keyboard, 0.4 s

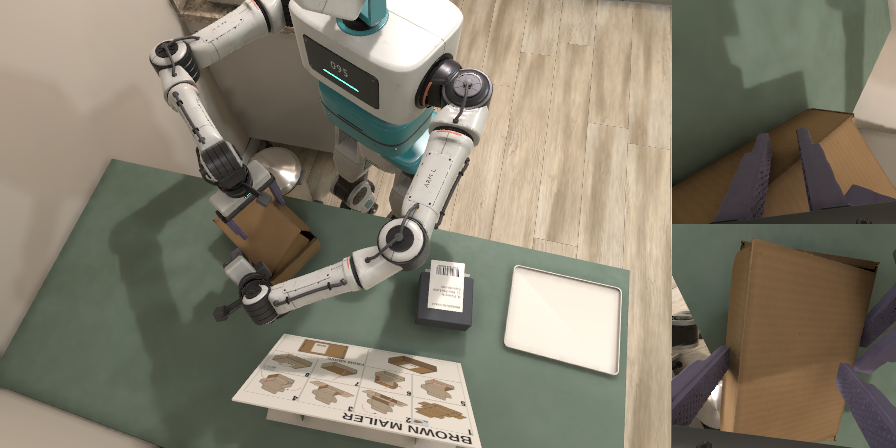R -283 889 407, 1 100 1, -72 1 -70, 111. L -348 959 326, -44 67 60, -47 -74 48, 28. Base. Camera 1023, -10 91 39, 99 11 0

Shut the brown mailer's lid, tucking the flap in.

R> d5 f36 w5 x1
